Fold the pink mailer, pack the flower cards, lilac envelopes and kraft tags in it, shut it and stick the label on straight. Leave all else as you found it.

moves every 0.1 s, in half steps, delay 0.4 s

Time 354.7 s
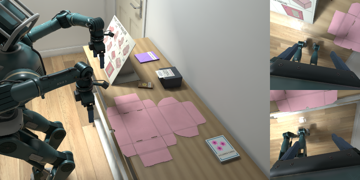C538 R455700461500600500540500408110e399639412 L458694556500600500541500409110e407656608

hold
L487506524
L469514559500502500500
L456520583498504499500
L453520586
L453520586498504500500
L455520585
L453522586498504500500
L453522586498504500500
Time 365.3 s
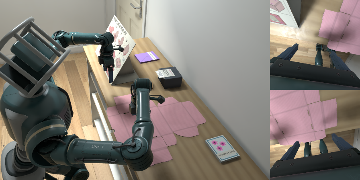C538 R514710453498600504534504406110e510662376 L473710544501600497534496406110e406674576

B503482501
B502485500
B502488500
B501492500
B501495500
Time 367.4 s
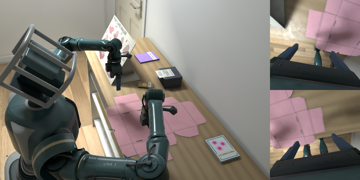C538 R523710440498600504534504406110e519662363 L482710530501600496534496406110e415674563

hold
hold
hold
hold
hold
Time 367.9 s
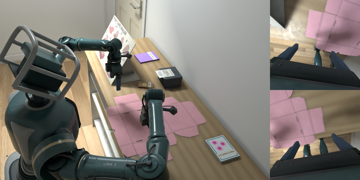C538 R523710440498600504534504406110e519662363 L482710530502600496534496406110e415674563

R512528508 L521528512
R523556516 L543556525
R528570519 L554568530
R527568521 L553568529
R525566520 L551566528
R525562517 L548562528
R516538511 L531538519
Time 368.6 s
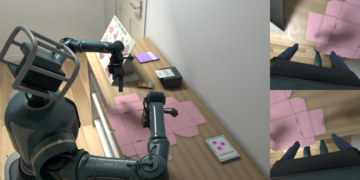C538 R526718442498600504534504406110e521667365 L488717534501600496534496406110e419677562

L511514505
hold
hold
R501526491 L501524496498500499500
R501550481e498514482 L498550492
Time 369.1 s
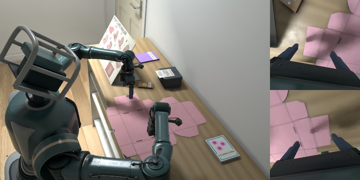C538 R532732446498600504534504406110e523672369 L498732540501600496534496406110e425682560

R502556480 L497556491
R501546484 L497544493
R500538490 L499534494e500506500
R499528497 L499528497
R500516500 L500514500
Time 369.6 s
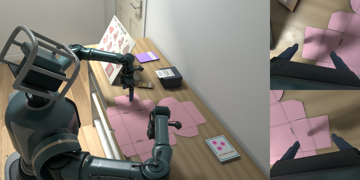C538 R532738444498600504534504406110e523675367 L498739539502600496534496406110e425686561

hold
L500506500497498501500
hold
hold
R499506509 L502506494
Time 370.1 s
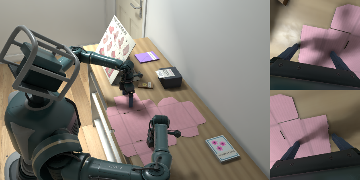C538 R532745442499600503534504406110e523677366 L498745538502600496534496406110e425687560

R497504515 L505506486
R492504522504500501500 L506504480
R492500522 L508500478
R493490517 L507490483
R494476515 L506476485
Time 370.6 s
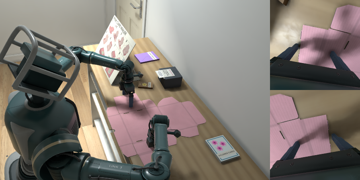C538 R532745442499600502534502406110e523677368 L498745538502600497535496406110e425687560

R491466516 L505466482
R492466519 L508466478
R490468522 L509470477
R490470525 L510474475
R489474526 L509474472
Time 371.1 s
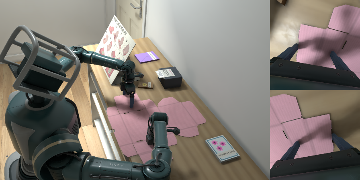C538 R532743444500600502533502406110e523676369 L499742536501600498535497407110e426685560

R491476523 L510476471
R500486507505496503500 L507488461496500499500
R510496485505494503500 L506498453496496499500
R515498474504492501500 L505502447494494498500
R516500472504492501500 L504502445494494498500
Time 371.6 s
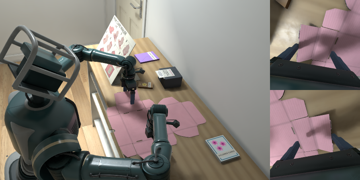C538 R530734448500600502533502406110e523672372 L500734532501600498535497406110e429682559

R518498474504492501500 L503502446494494498500
R516498477502494501493 L505502447494496498493
R504496498502496501500 L510502454494498498500
R491494520502498501477 L512500457494500498477
R487504530 L512514462
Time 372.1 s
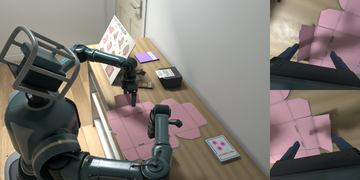C538 R534733442499600503539503408110e522673365 L501731522501600498540498408110e434682557

R487518530503498502474e505504518 L509530470493500500474
R487534530e504508515 L507542476
R486544531 L507548478
R490550522 L502546489
R498550506 L494540505
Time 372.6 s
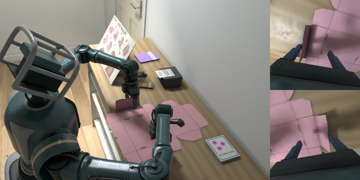C538 R534730442501600502540501409085e522671368 L504728512503600499541498409083e440680553

R509540480 L484528530
R519520462508500506495 L479512549496498502496
R521470456 L476474549
R519462455504500501483 L477468545498500499485e458482522
R518464464 L483468539e471480514
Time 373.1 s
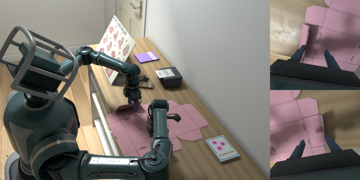C538 R532734445500600500541500409071e523673370 L504733509502600498541497409069e440683553

R511466474 L488464528e476482510
R506476485 L493476514
hold
hold
hold
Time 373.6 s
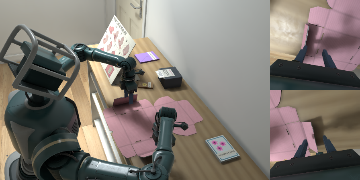C538 R537727435498600504541504409050e520671359 L499727521502600496541495409050e431679558

hold
L500500500
R480504508501500496497 L515504481492500497486
R444506522502500489500 L543512452481502492500
R418508531505500486495e501488506 L560522430472504488472
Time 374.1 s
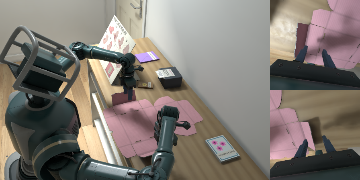C538 R538725434498600504541504409050e520671358 L499725522502600496541495409050e431679558

R410508533505500486500e503484517 L564528425469504486500
R410510533505502486497e507486529 L552544439474502489489
R410510535505502486500e509486543 L533570462485500494500
R410508535505500486497 L517576482
R410508533505500486500 L506560495
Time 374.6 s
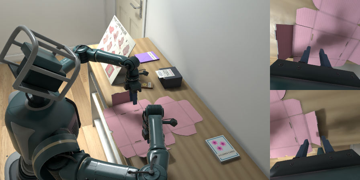C538 R523726439508599507541503409045e520669360 L510728509509597478538476411022e438683555

R411510534506502485497 L501540498499500497500
R413514535506502485500 L498530499
R417528535505502486497 L499526502
R429546536505502486500
R446564536505502486497 L498524499
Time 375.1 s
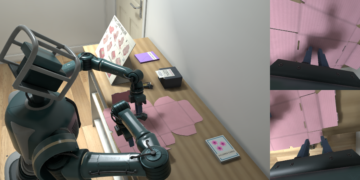C538 R498729449522597511541501409036e522664377 L515743504512595471537469413020e440691553

R462574534505500486500
R482574529504500491500
R505564521
R515544510
R511520505
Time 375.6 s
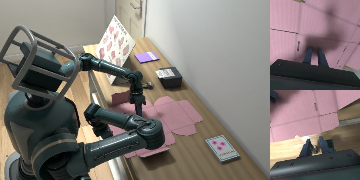C538 R480742458536592515540500408030e519668408 L515744504513595472537469413019e440692553

hold
hold
hold
hold
hold
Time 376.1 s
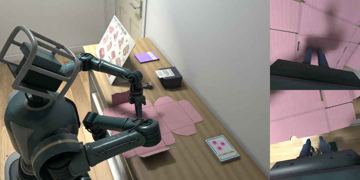C538 R481752461538591516540500408030e519674412 L515744504513595472537469413020e440692553

R503502502
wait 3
R513486506
R521472512
R521456512502502497500
R519446511505500493500
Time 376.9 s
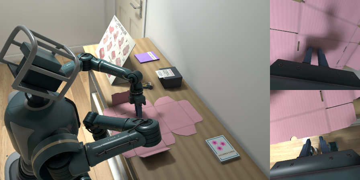C538 R482752461537591516540500408030e519674412 L515744504513595472537469413020e440692553

R529442515504500491500
R538448519505500493500
R546456524506500499500
R554466527505500506500
R560482529507500515500
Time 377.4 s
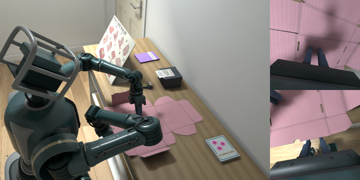C538 R486740463541590517539500408030e519667408 L515744504514595472538469413020e440692553

R563496529510500521500
R562514526511498527500e514530444
R559528524510498528500e513536449
R548534518507498525500
R533542513502496521500
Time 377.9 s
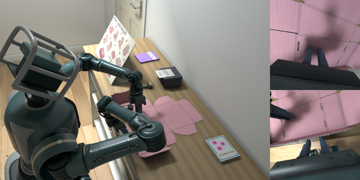C538 R499733469532592522539508408030e522665395 L515744504514595472537469413019e440692553

R523548509499496516500
R523558509497498512500
R520558509
R517554507499500504500
hold
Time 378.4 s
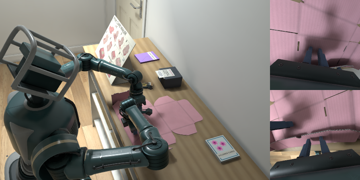C538 R508738473512596527539521410029e524673387 L515744504514595472537469413020e440692553

hold
hold
R508528503
R498498499501500496500
R485466494500500490500
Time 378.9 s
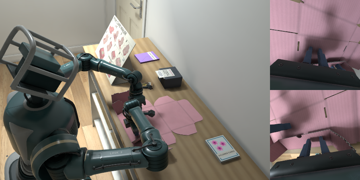C538 R510741473510596526538520410030e524675388 L515744504514595472537469413019e440692553

R464448485492500487500
R447444475484500489497 L497524501
R444452471485504497500
R452462464492512504492
R468478454507526515500e500486454
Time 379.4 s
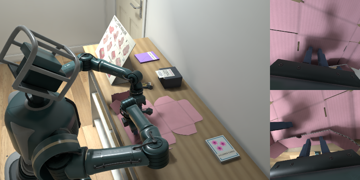C538 R506734472516596523539515409030e523670389 L515744504514595472537469413019e440692553

R485492444520540524491
R493500439526546530500
R493502439527546531490
R493502439528546529500
R495500443527544528500
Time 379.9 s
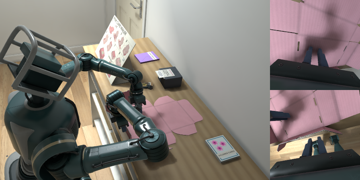C538 R495725460513597521520519404010e522664382 L515744504514595472537468413019e440692553

R497500466515528517500
R500502490
hold
hold
hold
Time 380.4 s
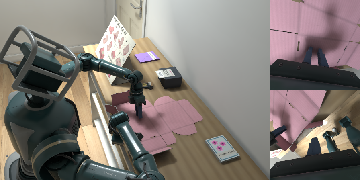C538 R493725446502591541476540412000e518673353 L515744504513595472537469413020e440692553

hold
R503502502
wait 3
R508546503502498501500
R519588504e503542495
R539584493
R558554486
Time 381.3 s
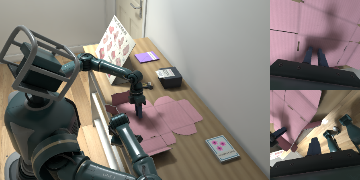C538 R493725446502591541476540411000e518673353 L515744504513595472537469413019e440692553

R574526491500498500500
R583506503
R577494529500500500500
R562492555
R539494573498498506500
